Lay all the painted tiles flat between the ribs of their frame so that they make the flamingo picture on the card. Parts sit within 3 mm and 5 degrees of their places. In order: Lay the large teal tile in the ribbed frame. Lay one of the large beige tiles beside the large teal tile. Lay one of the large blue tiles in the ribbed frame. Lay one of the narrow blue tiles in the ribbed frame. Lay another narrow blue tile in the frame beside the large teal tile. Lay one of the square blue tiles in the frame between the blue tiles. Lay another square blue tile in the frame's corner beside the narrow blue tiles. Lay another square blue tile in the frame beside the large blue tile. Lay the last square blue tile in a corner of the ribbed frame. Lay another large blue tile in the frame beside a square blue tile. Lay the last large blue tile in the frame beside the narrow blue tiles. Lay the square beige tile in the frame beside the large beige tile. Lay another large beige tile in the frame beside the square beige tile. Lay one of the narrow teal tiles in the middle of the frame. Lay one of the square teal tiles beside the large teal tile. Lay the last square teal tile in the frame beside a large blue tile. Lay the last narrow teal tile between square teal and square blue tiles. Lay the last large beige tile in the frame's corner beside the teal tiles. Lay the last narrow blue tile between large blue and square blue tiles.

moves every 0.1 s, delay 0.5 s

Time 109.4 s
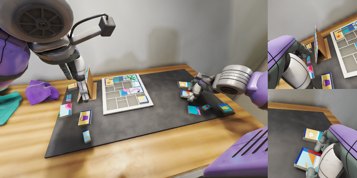C540 R565591354472595513535497594024t516520606i517574608m506544566r490541559e621537269 L463548318500600500547500412096t515512623i521394624m504394625r487393622e413531266 E472540

R460500497500463500500
R459500496500462500500
R460500496500463501500
R461500496500463501500
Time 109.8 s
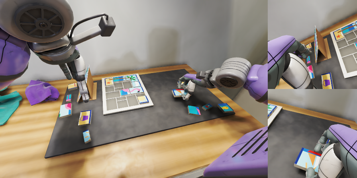C540 R552588353468595501495497600024t517520607i517574608m506544566r490542558e620536271 L463548318500600500547500412096t515512623i521394624m504394625r487393622e413531266 E472540

R460499496500462501500
R458499496500462501500e462491544
R459500496499462500500e457495543
R459500496499463500500e451498541
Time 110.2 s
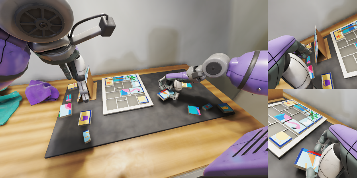C540 R533588350474595482438498578024t516520607i517573608m506544565r490542558e613532288 L463548318500600500547500412096t515512623i521394624m504394625r487393622e413531266 E472540

R461500496500465501500e448501537
R464501496500467501500e448503531
R473502497500475500500
R480501498500483500500
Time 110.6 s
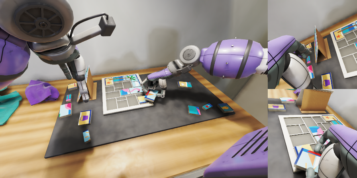C540 R518588349485595471408498540024t516520607i517573608m506544565r490542558e603528302 L463548318500600500547500412096t515512623i521394624m504394625r487393622e413530266 E472540

R489503498500490500500
R497504500501496500500
R500504500
R500503500
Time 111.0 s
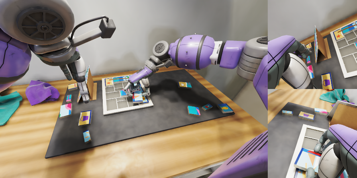C540 R503589347501594466400497491024t516520607i517573608m506544565r490542558e581529319 L463549318500600500547500412096t515512623i521394624m504394625r487393622e413531266 E472540

R500502500
R500501500
hold
hold
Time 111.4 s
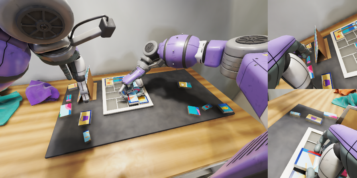C540 R499590347505594467403497478024t516520607i517573608m506544565r490542558e572531323 L463548318500600500547500412096t515512623i521394624m504394625r487393622e413531266 E472540

hold
R500502501498500499500
R500504501496500499500
R500505501
R499504501
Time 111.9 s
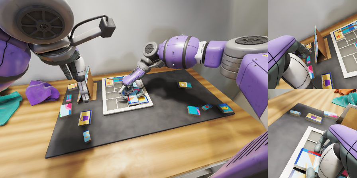C540 R499591347505594467402497478024t516520607i517573608m506544565r490542558e572531323 L463548318500600500547500412096t515512623i521394624m504394625r487393622e413531266 E472540

R500503500
R500502500
R500501500
hold
